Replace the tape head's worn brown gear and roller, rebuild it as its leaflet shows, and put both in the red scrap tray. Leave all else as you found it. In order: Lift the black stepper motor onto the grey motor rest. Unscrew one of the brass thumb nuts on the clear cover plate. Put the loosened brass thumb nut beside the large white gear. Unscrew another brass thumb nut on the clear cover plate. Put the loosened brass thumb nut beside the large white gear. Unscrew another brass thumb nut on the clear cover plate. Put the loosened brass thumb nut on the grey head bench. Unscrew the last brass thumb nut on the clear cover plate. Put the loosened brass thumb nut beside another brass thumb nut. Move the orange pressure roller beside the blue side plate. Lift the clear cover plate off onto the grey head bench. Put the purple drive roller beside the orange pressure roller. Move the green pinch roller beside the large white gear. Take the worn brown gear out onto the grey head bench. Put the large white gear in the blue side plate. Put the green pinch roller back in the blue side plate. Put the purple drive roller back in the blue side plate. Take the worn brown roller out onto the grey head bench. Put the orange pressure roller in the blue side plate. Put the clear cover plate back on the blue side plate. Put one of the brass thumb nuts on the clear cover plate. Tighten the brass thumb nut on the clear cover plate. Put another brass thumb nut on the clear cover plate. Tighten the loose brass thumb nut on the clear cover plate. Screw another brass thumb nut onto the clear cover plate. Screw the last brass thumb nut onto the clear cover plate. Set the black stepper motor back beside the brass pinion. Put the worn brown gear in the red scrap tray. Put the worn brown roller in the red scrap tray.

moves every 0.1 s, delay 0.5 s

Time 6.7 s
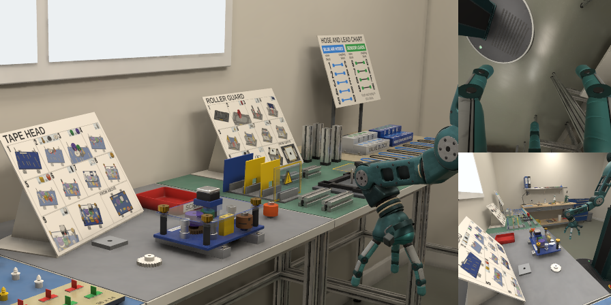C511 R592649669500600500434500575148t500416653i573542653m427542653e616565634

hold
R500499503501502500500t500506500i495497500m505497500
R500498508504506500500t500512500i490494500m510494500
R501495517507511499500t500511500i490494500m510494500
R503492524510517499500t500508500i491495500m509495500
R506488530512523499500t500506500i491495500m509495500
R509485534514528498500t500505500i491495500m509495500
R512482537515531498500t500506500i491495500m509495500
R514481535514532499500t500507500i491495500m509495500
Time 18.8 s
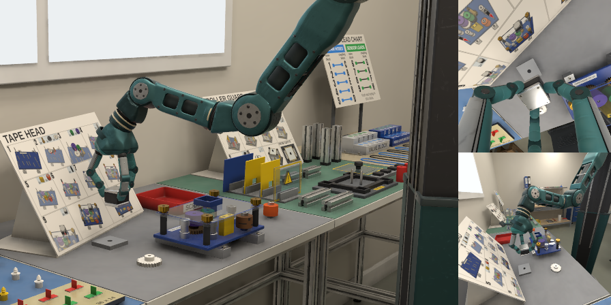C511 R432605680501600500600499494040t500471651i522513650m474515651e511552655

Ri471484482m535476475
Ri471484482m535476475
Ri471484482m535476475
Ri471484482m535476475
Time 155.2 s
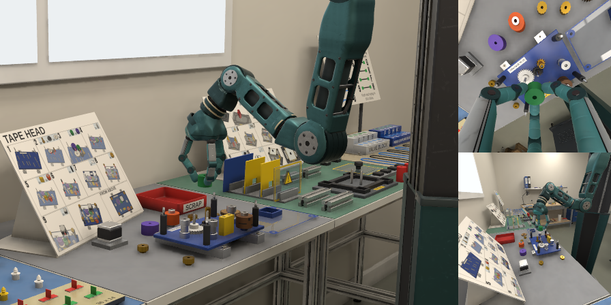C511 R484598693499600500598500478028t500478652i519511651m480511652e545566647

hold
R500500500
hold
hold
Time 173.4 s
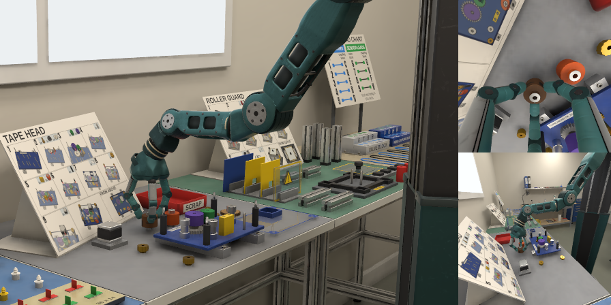C511 R449626708501600500596499472035t500475652i523513652m478513652e518553665

Rt500501499i498499499m502498499
Rt500499500i501500500m500500499
Rt500499500i501501500m499501500
Rt500498500i502501500m499501500
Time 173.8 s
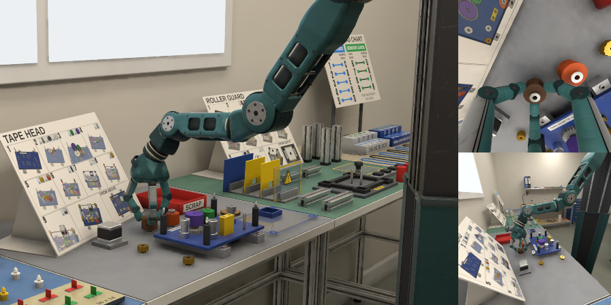C511 R450626708500600500596500472035t500474652i523513652m478513652e518553665

Rt500498500i502501500m498501500
Rt500495500i504502500m496502500
Rm496502500
Rm497502500
Rt500498500
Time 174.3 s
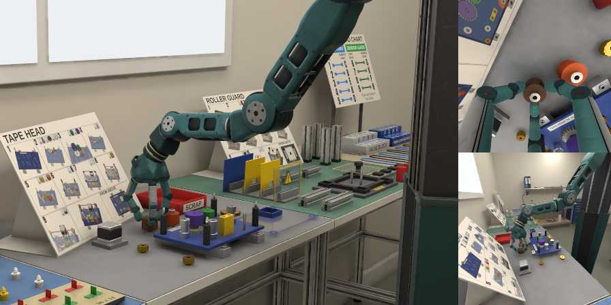C511 R450626708500600500596500472039t500473652i524514652m476514652e518553665

Ri501501500m499501500
hold
hold
R500490500
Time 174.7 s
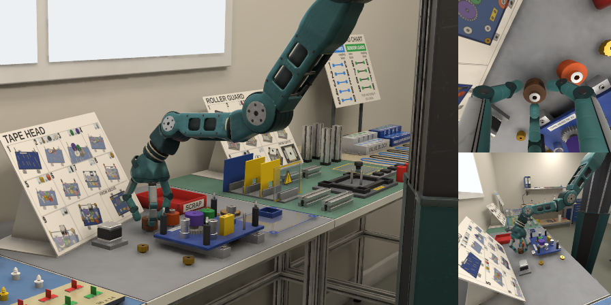C511 R450626708500600500596500472048t500467652i528516652m472516652e518553665

R501479501t500503499i496498499m504498499
R506470506t500501500i499500500m501500500
R514468512t500503499i497498499m504498499
R523475521t500499501i501501501m499501501
R528488526500500500500t500499501
R525502523
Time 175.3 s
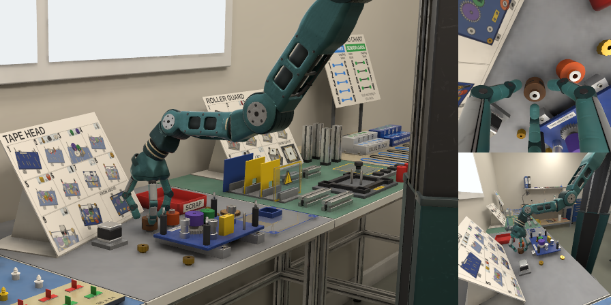C511 R450624708500600500596500472050t500466652i529517652m471517652e518553665

R518511516
R509513509
R503510504
R500506500
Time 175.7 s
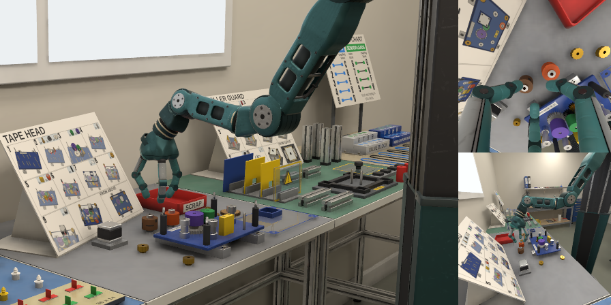C511 R456613715500600500596500472047t500468652i527516652m473516652e522555666

hold
hold
hold
R500506500
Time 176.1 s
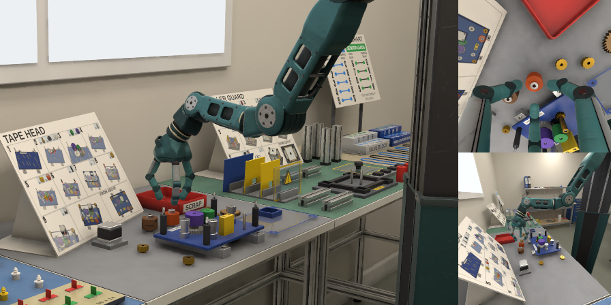C511 R462616721500600500596500472049t500467653i528516652m472516653e525555669

R499513501
R499517501
R499517500
R500514500
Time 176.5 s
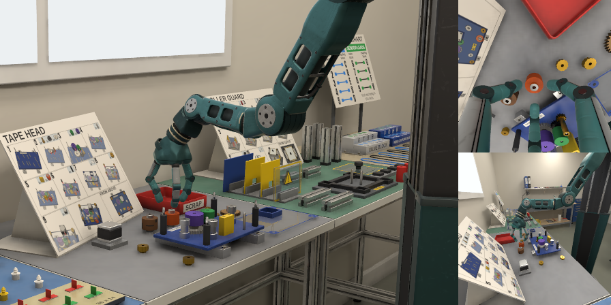C511 R463617721500600500596500472049t500467653i528516652m472516653e525555669

R500509500
hold
hold
hold
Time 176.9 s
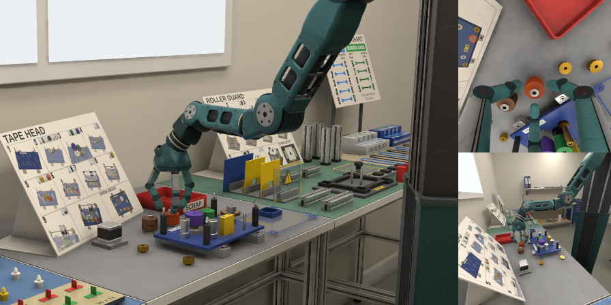C511 R462623722500600500596500472049t500467653i528516652m472516653e524554669

Rt500506500i495497500m505497500
Rt500511500i490494500m510494500
Rt500502499i498499499m503498499
Rt500502498i496498497m505497497
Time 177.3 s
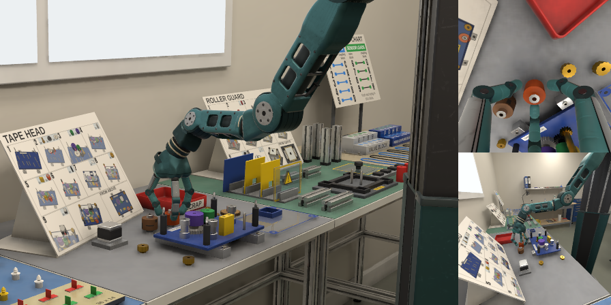C511 R462626722500600500596500472049t500467653i528516652m472516653e524554670

Rt500504497i493496496m508495495
Rt500503499i495497498m505497498
R500500500t500504499i494497498m506497498
Rt500505498i493496497m507496497
Rt500506498i492495497m509495496
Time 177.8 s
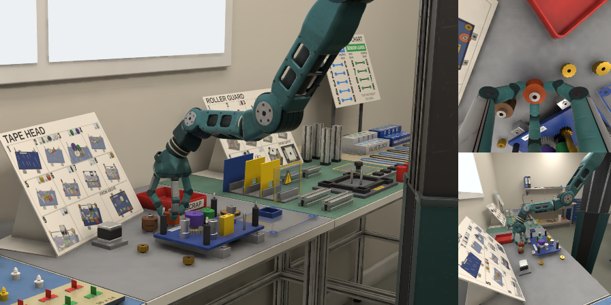C511 R462626721500600500596500472038t500473653i523513653m476514653e524554670

Rt500507498i490494497m510494496
Ri490494496
R500495500m510494496
R500487500t500507497
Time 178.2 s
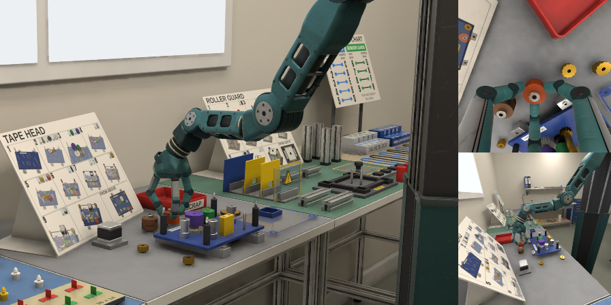C511 R462626722500600500596500472036t500473651i523513651m477513651e524554670

R503477498
R506468495
R514465489500502500500
R523466483500506500500
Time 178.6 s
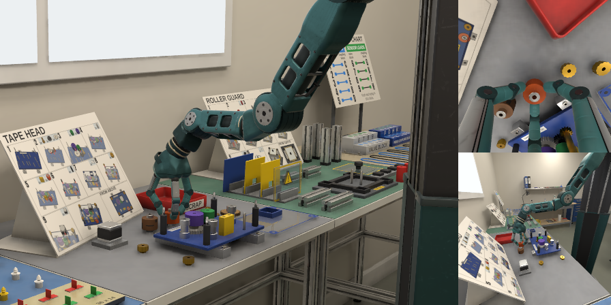C511 R462626722500600500596500472035t500474651i522513651m478513651e524554670

R532471477499509499500
R538476474499510499500
R540481472499510499500
R541483471500509499500
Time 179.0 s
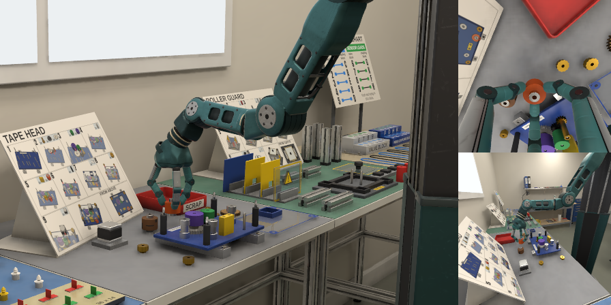C511 R463618721500600500596501472035t500474651i522513651m478513651e526556668

R541483470500509499500
R540483471499510500500
R538485473499510500500
R535490475499509499500
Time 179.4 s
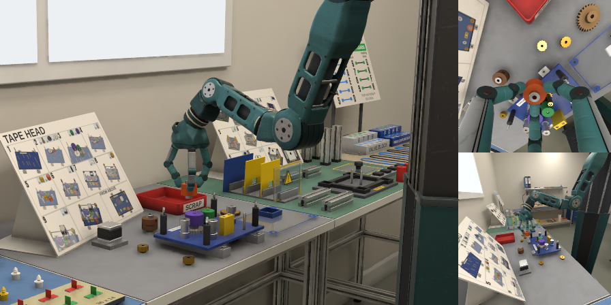C511 R476605713499600500593501462035t500474651i522513651m478513651e536562658

R530499479499508499500
R522511485499505499500
R514519490500503499500
R507522495500501499500
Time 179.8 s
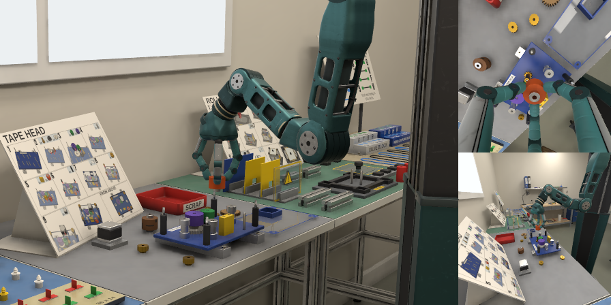C511 R493597701499600501586501450035t500474651i522513651m478513651e548566646

R503520498
R501515500
R500509500
hold
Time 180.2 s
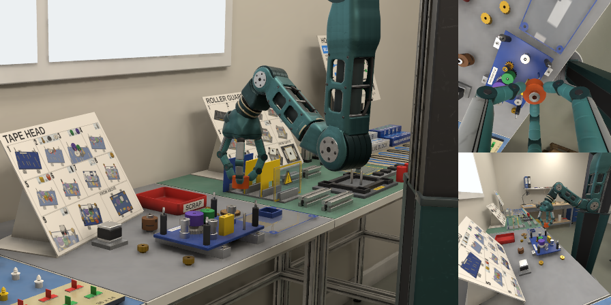C511 R506597693499600500581501441035t500474651i522513651m478513651e557567635

hold
hold
R500507499
R500513499
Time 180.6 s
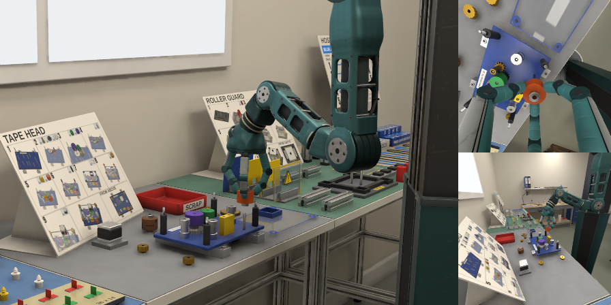C511 R508605692500600500580500440035t500474651i522513651m478513651e560566631

R500517499
R500518500
R500519499
R500518499
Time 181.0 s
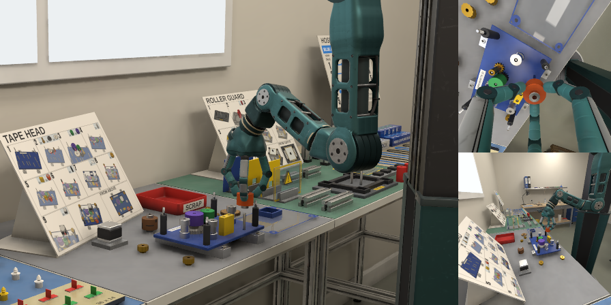C511 R508606692500600500580500440035t500474651i522513651m478513651e560566631

R500515499
R500512499
R500507500
hold
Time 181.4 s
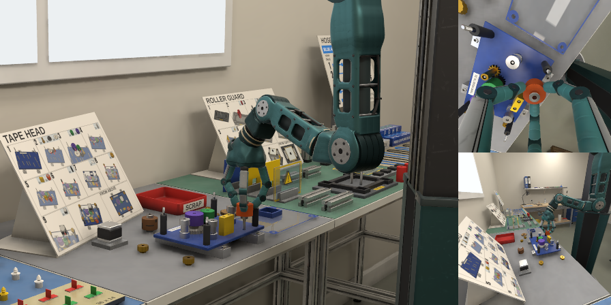C511 R508613692500600500580500440035t500474651i522513651m478513651e561566629

hold
Rt500505499i492496497m508496497
Rt500502499i497499499m503498499
Rt500499500i501500500m499500500
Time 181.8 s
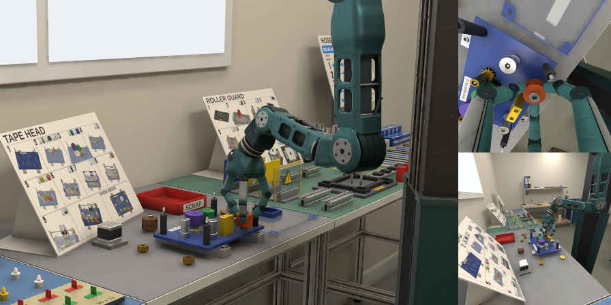C511 R508619692500600500580500440035t500474651i522513651m478513651e562566629

Rt500499500m499501500
Rt500498500i501501500m499501500
R500500500t500498500i502501500m498501500
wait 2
Rt500499500i502501500m498501500
Rt500498501i502501501m498501500
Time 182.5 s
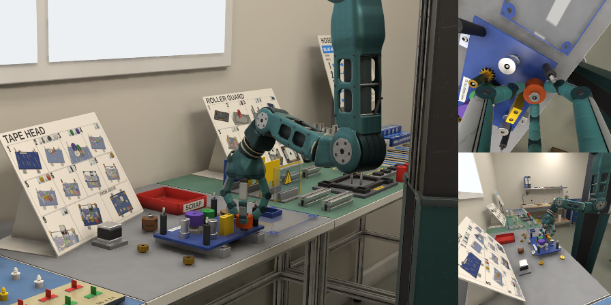C511 R508619692500600500580500440038t500472651i524514651m476514652e562566629

Rt500497501i502501501m498501500
Ri502501501
hold
R500498500t500497500i503502500m497502500
R500491500t500491500i508505500m492505500
R500482501t500490500i509505500m491505500
R502472504i507504500
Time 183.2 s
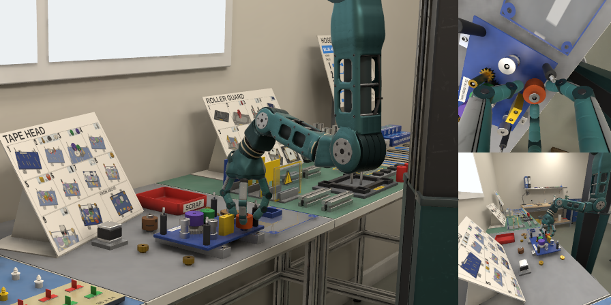C511 R508619692500600500580500440046t500468652i527516652m473516652e562566629

R504466510500499500500
R509472524500494500500
R513484537500489500500
R516497546499486500500
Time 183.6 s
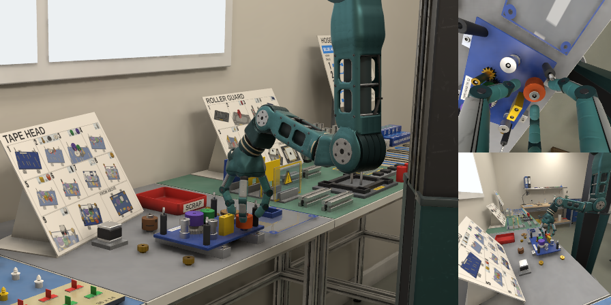C511 R508617692500600500580500440059t500462652i532519652m468519652e562566629

R518504549499485499500
R519508550500486499500
R519508550501486500500
R519508550501486500500
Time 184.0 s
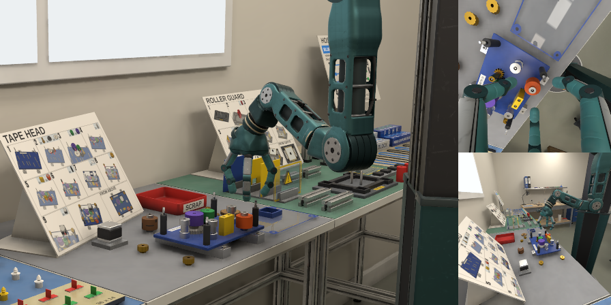C511 R510605699500600501583501445069t500457652i537522652m463521652e558567633

R518508549500486500500
R516510546500487500500
R515512541501488500500
R512516531501490500500
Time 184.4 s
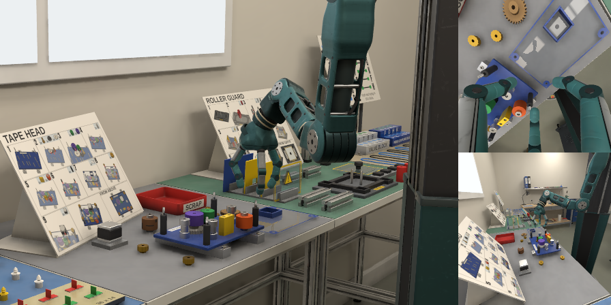C511 R517607719500600500593500463069t500457652i537522652m463521652e551566649

R508520521501493500500
R505522512
R503522507
R501518503
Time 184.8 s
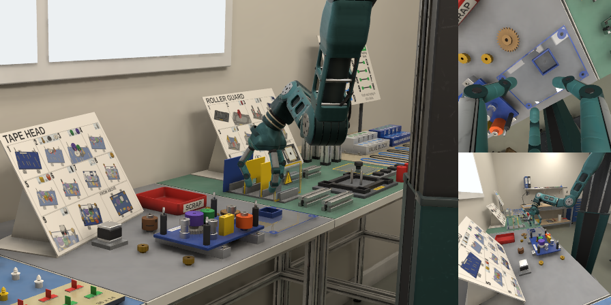C511 R523611740500600499598500482069t500457652i537522652m463521652e550560669

R500512501500500500500
R500505500
hold
R500500499
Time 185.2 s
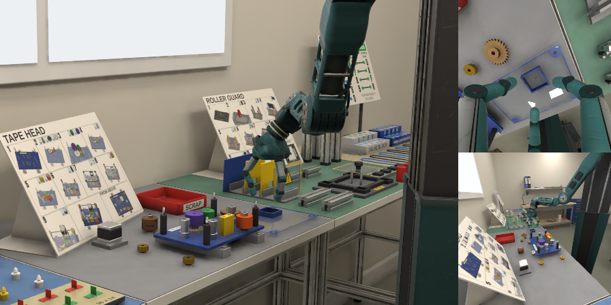C511 R526619748500600500600500490069t500457652i537522652m463521652e551555680

hold
hold
hold
R500506500
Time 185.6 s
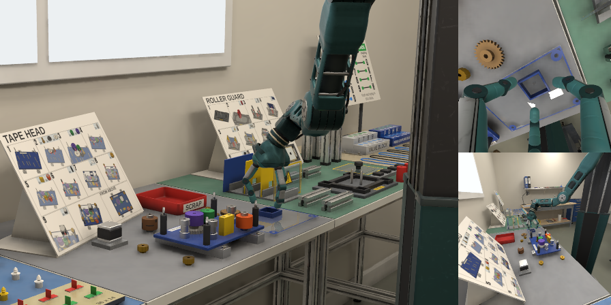C511 R526623749500600500600500490069t500457652i537522652m463521652e551554682

R500511499
R500514499
R500513500
R500510500
R500507500
hold
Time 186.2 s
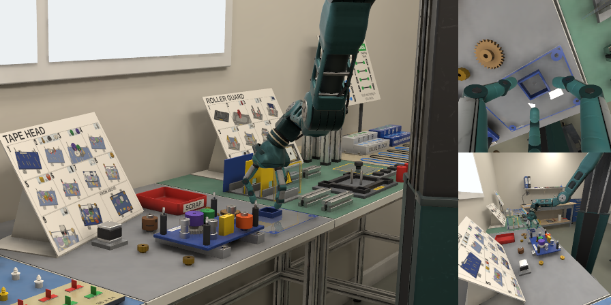C511 R526624748500600500600500490069t500457652i537522652m463521652e551554682

hold
hold
Rt500505500i495497500m504497500
Rt500511500i490494500m509495500
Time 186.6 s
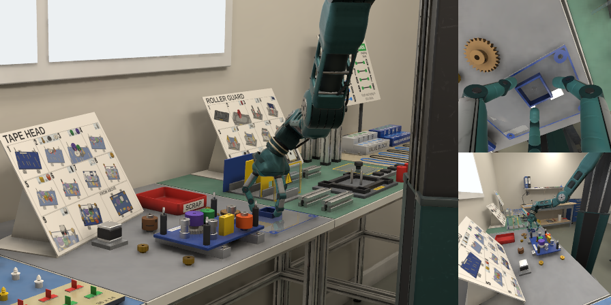C511 R526630748500600500600500490069t500457652i537522652m463521652e550553684

Rt500511500i490494500m510494500
Rt500501500i498499500m502499500
Rt500510496i489493495m514492495
R500501500t500521492i477487488m527485487
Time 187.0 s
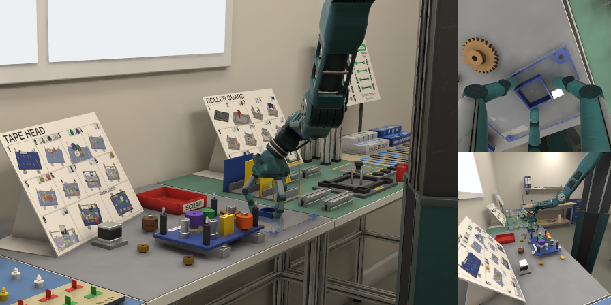C511 R526630748500600500600500490069t500457652i537522652m463521652e550553684

Rt500526489i472484484m532481483
Ri474485486
hold
hold
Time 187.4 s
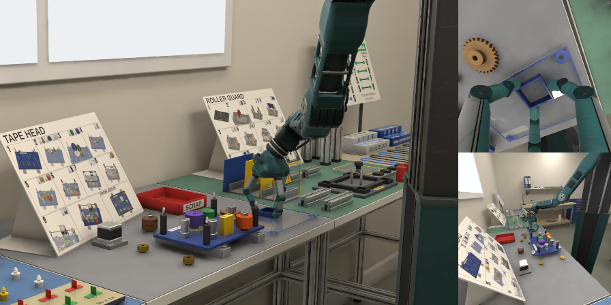C511 R526630748500600500600500490055t500463653i529517652m468519653e550553684

R500490500i475486487
R500479500
R500468500
R500460499
R499454499
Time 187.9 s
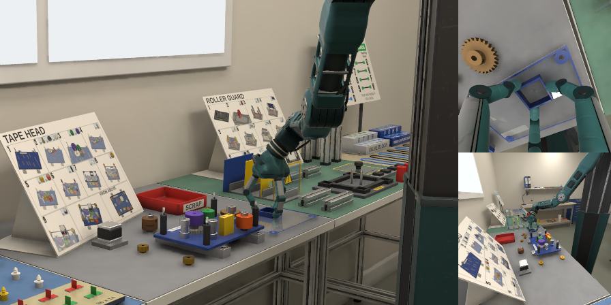C511 R526631748500600500600500490050t500465651i526515650m469518652e550553684

R497455496
R491459490
R483464482
R473475471
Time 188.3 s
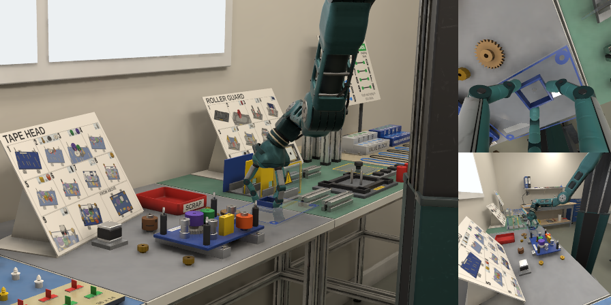C511 R526621748500600500600500490050t500465651i526515650m469518652e551554682

R466486463
R463493459
R462495459i476486488m531481484
R463496460m531481484
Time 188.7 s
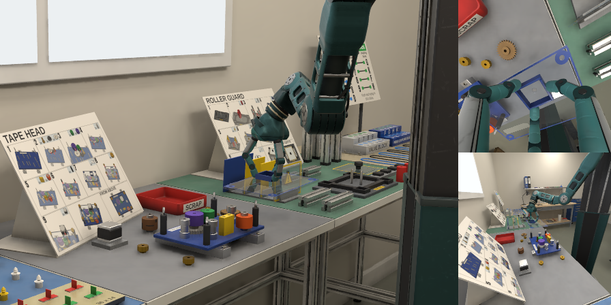C511 R524603746500600501600500490050t500465651i526515650m469518652e550556679

R463496460m531481483
R463496461m531480483
R464497461m531480483
R469501466m531480483
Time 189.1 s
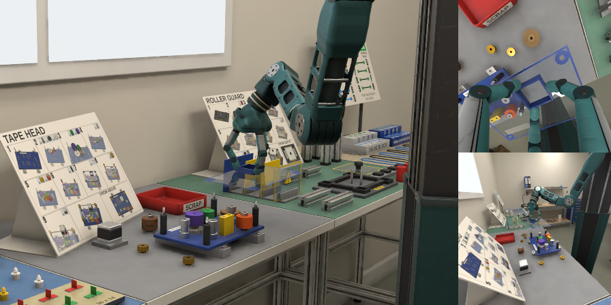C511 R510598730500600501600500490050t500465651i526515650m469518652e546560669

R474505472m531480483
R482512481m531480483
R490517489m531480483
R496517495m530480483
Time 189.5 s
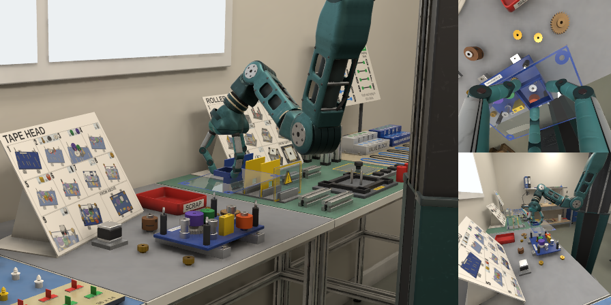C511 R495596713500600501600500490050t500465651i526515650m469518652e544563658

R499512499m530480483
R500505500m530480483
Rm530480483
Ri476487489m530480483
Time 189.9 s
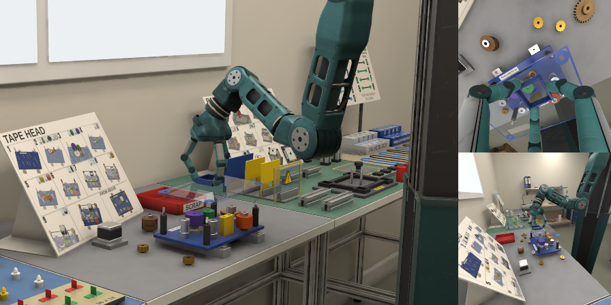C511 R486600702500600501600500490050t500465651i526515650m469518652e543565652

Rm530479483
Rm530479483
Rm530479483
Rm530479483
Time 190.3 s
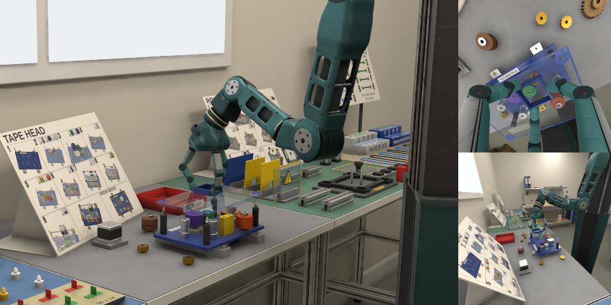C511 R486604701500600500600500490050t500465651i526515650m469518652e544565650

Rm530479483
R500500500m530479483
R500502500498500500500m530479483
R500505500m530479483
R500507501498500501500m530479483
R501509501m530479483
R501509500499500500500m530479483
R500510499m530479483
R500508500m530478483
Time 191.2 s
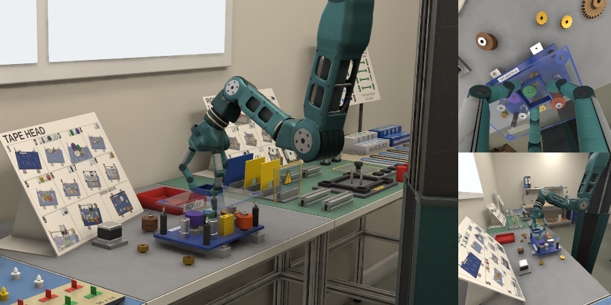C511 R486605701500600500600500490050t500465651i526515650m469518652e544565651

R500507500i477487489m530478483
R500504500m530478483
Rm530478483
Rm530478483
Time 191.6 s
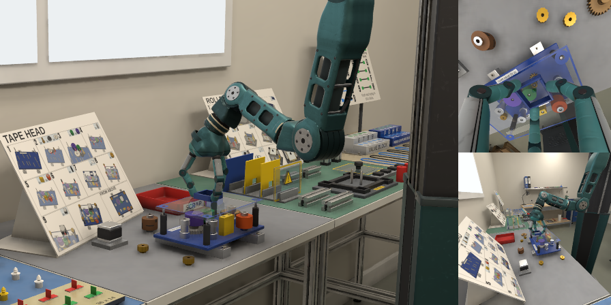C511 R486609701499600498600500490050t500465651i526515650m469518652e544565651

Rm530478483
Rt500519493i482490493m524483488
Rt500507498i494496498m508494497
R500499499t500499500i501500500m499500500
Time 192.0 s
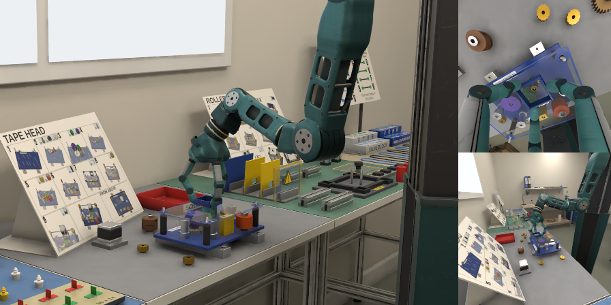C511 R486612701499600498600500490050t500465651i526515650m469518652e545565650

Rt500499500
Rt500499500i501501500m499501500
Rt500499500i502501500m499501500
Rt500495500i507504500m496503500
Rt500492500i509505501m494504500
Ri508505501m496503500
Rt500498500i505503501
R500495501t500506501i495497501m506497501
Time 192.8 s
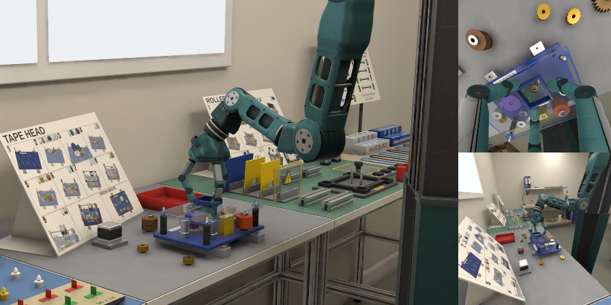C511 R486612701499600498600500490056t500462652i528516651m467519652e545565650

R500486501t500511501i491495501m510494501
R499477504t500511500i490494500m510494500
R498471510500501500500t500512500i489494500m511494500
R494476521501504500500t500503500i499499500m502499500
